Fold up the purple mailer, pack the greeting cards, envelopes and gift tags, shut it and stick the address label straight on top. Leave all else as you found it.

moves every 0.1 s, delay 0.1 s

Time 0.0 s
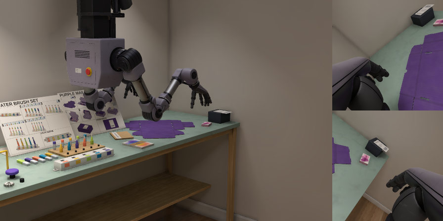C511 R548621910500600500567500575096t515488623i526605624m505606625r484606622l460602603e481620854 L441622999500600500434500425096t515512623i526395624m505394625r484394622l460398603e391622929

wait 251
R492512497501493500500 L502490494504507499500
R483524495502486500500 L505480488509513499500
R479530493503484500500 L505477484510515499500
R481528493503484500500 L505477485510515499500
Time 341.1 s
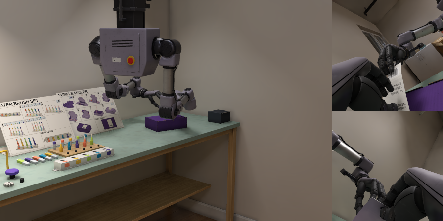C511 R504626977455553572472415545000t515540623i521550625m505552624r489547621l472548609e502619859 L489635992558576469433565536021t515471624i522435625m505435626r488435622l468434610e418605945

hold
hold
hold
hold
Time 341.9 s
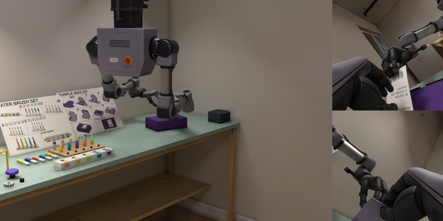C511 R501631975455553572472415545000t515540623i521550625m505552624r489547621l472548609e500619857 L488635991558576469434566536021t515471624i522435625m505435626r488435622l468434610e416605945

R508516489 L521514485500501500500
R507516488 L519513486
R506518489 L512508492
R505517491
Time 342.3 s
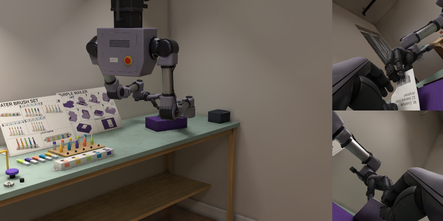C511 R504639970456553572472415545000t515540623i521550625m505552624r489547621l472548609e504619852 L496640986557575468434566537021t515471624i522435625m505435626r488435622l468434610e421606941

R504515493
R503513494 L500501500
R502508496 L500508498
R501503499 L501514497
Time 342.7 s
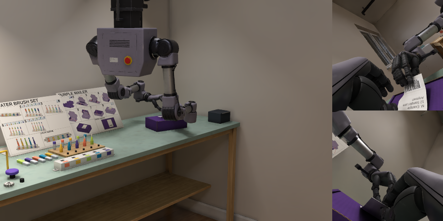C511 R505645966455553572472415545000t515540623i521551625m505552624r489547621l472548609e507619850 L497641985557576468434565537021t515471624i522435625m505435626r488435622l468434610e422606941

L501510499
hold
hold
hold
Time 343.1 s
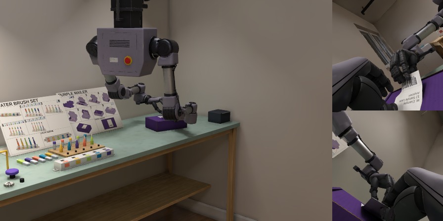C511 R506646966455553572472415545000t515540623i521551625m505552624r489547621l472548609e508619850 L497645984557575468434566537021t515471624i522435625m505435626r488435622l468434610e423605941

hold
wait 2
R501500501 L501500500
Rt503508497m500496498
hold
